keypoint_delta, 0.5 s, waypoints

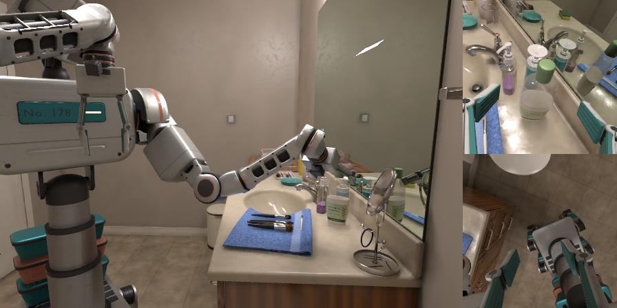R -295 78 633, 0 100 0, -87 0 -50, 70. L 365 237 949, 53 57 62, 76 0 -65, 123. Camera 428, 0 15 99, 100 1 0

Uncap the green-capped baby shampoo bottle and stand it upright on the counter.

R500500500 L534623538507482510506484508
